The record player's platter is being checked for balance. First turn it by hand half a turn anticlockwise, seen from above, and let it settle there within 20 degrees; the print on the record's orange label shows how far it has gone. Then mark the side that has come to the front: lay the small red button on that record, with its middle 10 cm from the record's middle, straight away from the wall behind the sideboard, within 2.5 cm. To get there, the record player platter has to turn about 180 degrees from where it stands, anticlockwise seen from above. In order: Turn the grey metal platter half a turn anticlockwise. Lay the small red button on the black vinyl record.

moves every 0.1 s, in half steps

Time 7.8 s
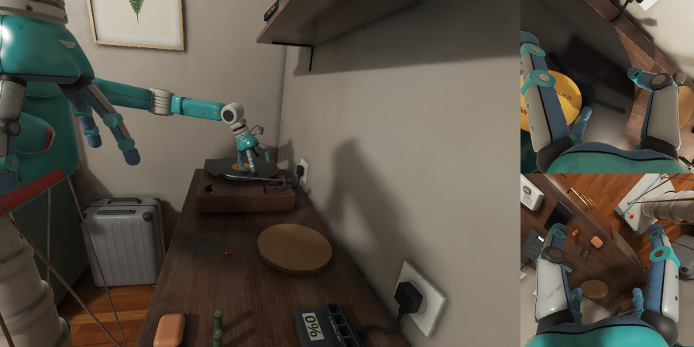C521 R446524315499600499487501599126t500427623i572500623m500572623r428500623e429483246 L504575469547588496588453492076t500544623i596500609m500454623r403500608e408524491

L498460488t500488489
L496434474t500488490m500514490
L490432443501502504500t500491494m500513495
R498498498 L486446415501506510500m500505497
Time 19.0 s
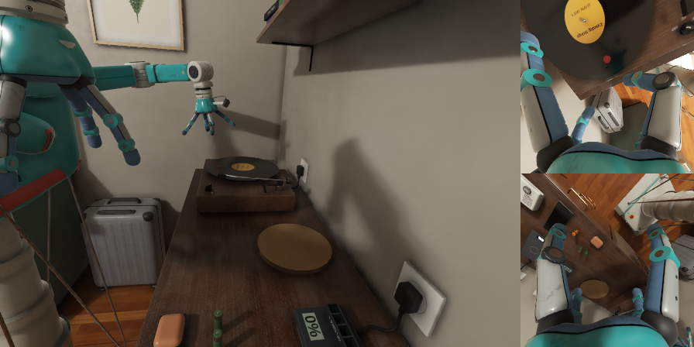C521 R446524315499600499487501599126t500427623i572500623m500572623r428500623e429483246 L456547479513599506538500408059t500536617i596500609m500463617r405500610e383500507

hold
hold
hold
hold
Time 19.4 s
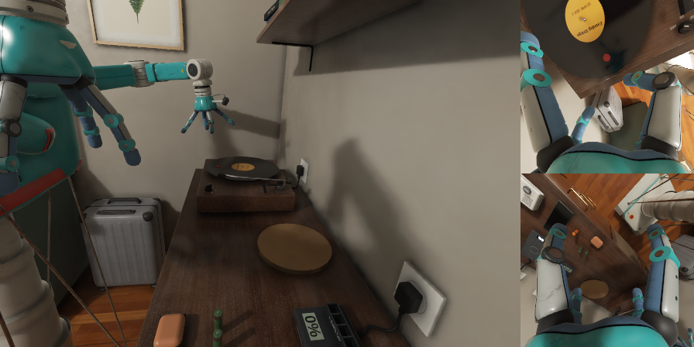C521 R446524315499600499487501599126t500427623i572500623m500572623r428500623e429483246 L456546479513599506538500408060t500536617i596500609m500463617r405500610e383499507

hold
hold
hold
hold
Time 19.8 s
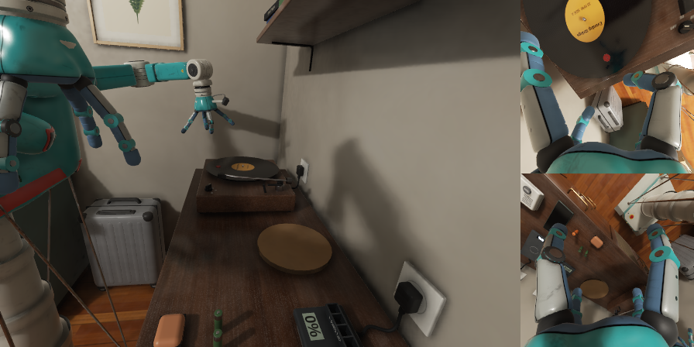C521 R446524315499600499487501599126t500427623i572500623m500572623r428500623e429483246 L456546479513599506538500408060t500536617i596500609m500463617r405500610e383499507

hold
hold
hold
hold
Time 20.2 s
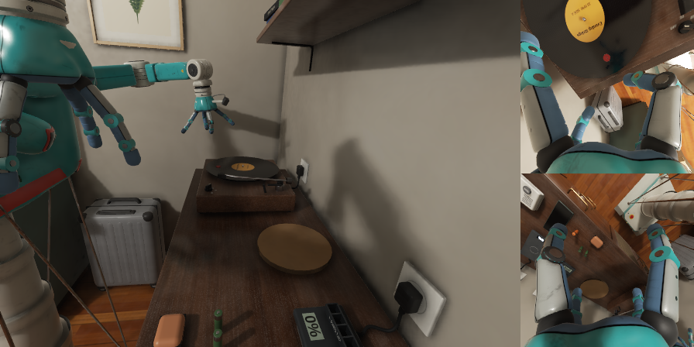C521 R446524315499600499487501599126t500427623i572500623m500572623r428500623e429483246 L456546479513599506538500408060t500536617i596500609m500463617r405500610e383499507

hold
hold
hold
hold
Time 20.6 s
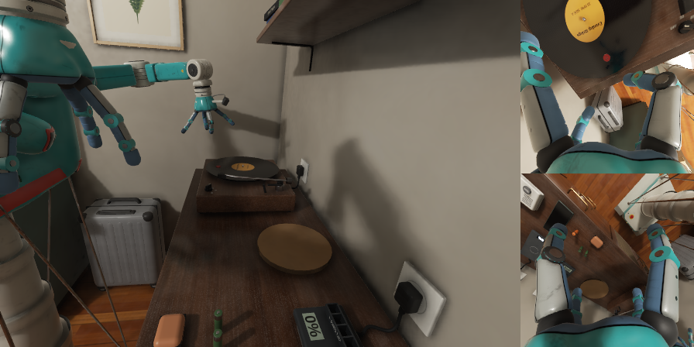C521 R446524315499600499487501599126t500427623i572500623m500572623r428500623e429483246 L456546479513599506538500408060t500536617i596500609m500463617r405500610e383499507

done
